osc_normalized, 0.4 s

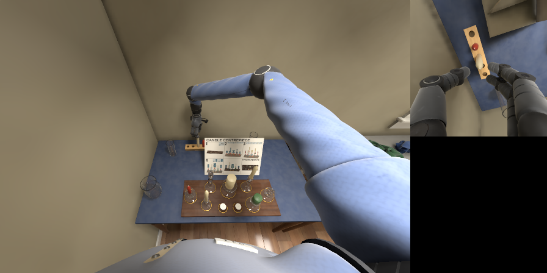R 900 50 199, 0 1 -100, -93 37 1, 36, tips 0 -30 177, 15 29 178, -15 28 178. Base. Camera 139 -4 985, 68 -1 -74, -1 -100 0

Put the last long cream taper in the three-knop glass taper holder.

[-0.001, -0.006, -0.303, -0.011, 0.001, 0.000, 0.80, 0.000, 0.029, -0.003, 0.000, -0.026, -0.002, 0.000, -0.028, -0.002, 0.000, 0.000, 0.000]
